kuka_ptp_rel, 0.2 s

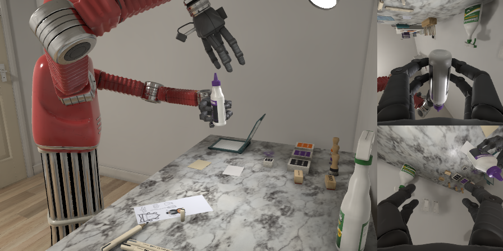R joints 18 113 19 104 -73 85 119, 465 -496 1164, 50 -8 -86, 17 99 0, 97, tips 19 -56 146, 18 57 147, -18 57 147, -18 -57 147. L joints 82 -7 -80 60 -26 36 2, 506 -348 987, -20 -98 -3, 98 -20 8, 35, tips 18 26 146, 18 -26 146, -18 -26 146, -18 25 146. Torso joints 318. Camera 97 -1237 1207, 31 91 -26, 95 -32 -1

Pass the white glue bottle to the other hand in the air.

END
